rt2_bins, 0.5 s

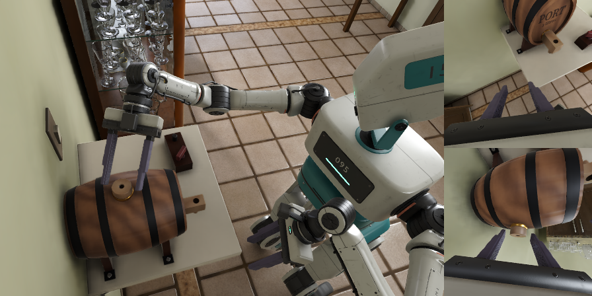R 691 -184 285, 50 66 -56, -79 61 2, 69. L 456 69 154, 43 -24 -87, -49 -87 0, 58. Base. Camera 747 251 964, -37 -49 -79, -87 49 10

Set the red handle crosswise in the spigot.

0 120 116 152 97 123 120 107 128 128 128 128 128 128 140 128 128 128
